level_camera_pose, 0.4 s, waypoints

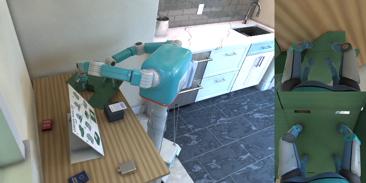R -154 1056 1439, 0 100 0, 46 0 -89, 118, tips 0 -66 123, 65 0 124, 0 66 123, -65 0 123. L -384 1028 1344, -14 98 11, -88 -7 -47, 60, tips 0 38 123, 35 0 123, 0 -35 123, -32 0 123. Base. Camera 1870, 4 62 79, 100 -7 0
R462764610500600500546500411118t500500500i500500500m500500500r500500500 L404757586486598511412493453060t500500500i500500500m500500500r500500500 B500500500

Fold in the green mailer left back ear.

R462767610501600500546499411118i497500501r496500499 L406757585490599510412495453044t500491500i492500500m500508500r508500500
